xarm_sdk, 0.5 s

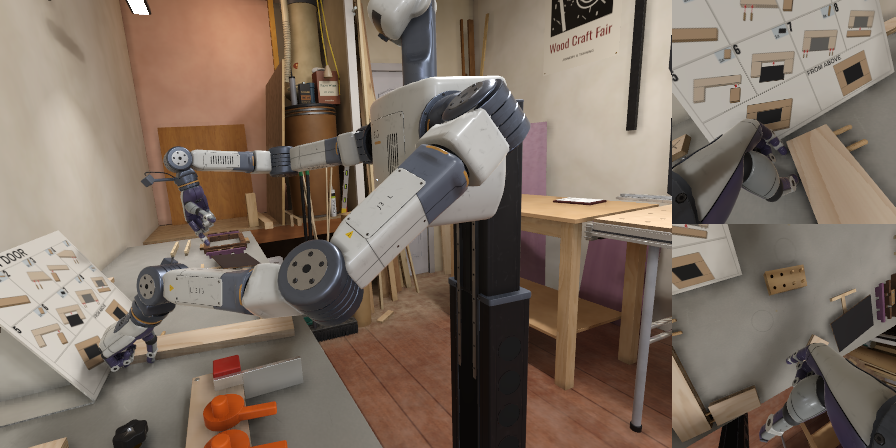R 547 -357 215, -52 50 -69, 28 -66 -69, 68, tips 15 -10 124, 15 103 125, 6 43 74, -10 40 66, -21 39 59. L 688 -53 15, -2 -34 -94, -100 6 0, 19, tips 15 -23 124, 15 -71 125, 7 -43 74, -10 -40 66, -22 -39 60. Base. Camera 428 682 386, -24 -95 -18, -96 26 -8
right.set_servo_cartesian([547.2, -356.8, 214.7, -134.9, 11.4, 34.6])
right.set_gripper_position(601)
right.move_thumb(14.8, -9.8, 123.7)
right.move_index(15.1, 102.8, 124.7)
right.move_middle(6.1, 43.3, 74.3)
right.move_ring(-10.1, 40.4, 66.1)
right.move_little(-21.1, 39.2, 59.3)
left.set_servo_cartesian([687.9, -53.5, 15.5, 179.9, -20.0, -93.4])
left.set_gripper_position(166)
left.move_thumb(14.7, -23.3, 124.4)
left.move_index(15.0, -70.8, 125.2)
left.move_middle(6.6, -43.3, 73.9)
left.move_ring(-9.8, -40.0, 65.9)
left.move_little(-21.6, -39.0, 59.6)
base.move(0.0, 0.0, 0.0)

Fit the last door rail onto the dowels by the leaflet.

right.set_servo_cartesian([519.9, -406.6, 178.3, -147.1, 18.3, 14.5])
right.set_gripper_position(604)
right.move_thumb(14.6, -9.9, 124.1)
right.move_index(15.1, 102.9, 124.9)
right.move_middle(6.5, 43.4, 74.6)
right.move_ring(-10.2, 40.3, 65.4)
right.move_little(-20.7, 39.2, 59.3)
left.set_servo_cartesian([688.1, -53.5, 15.1, 180.0, -20.0, -93.4])
left.set_gripper_position(163)
left.move_thumb(15.2, -23.1, 124.4)
left.move_index(15.0, -70.0, 125.1)
left.move_middle(6.5, -43.7, 73.9)
left.move_ring(-9.9, -40.4, 66.0)
left.move_little(-21.0, -39.0, 59.5)
base.move(0.0, -0.1, 0.0)
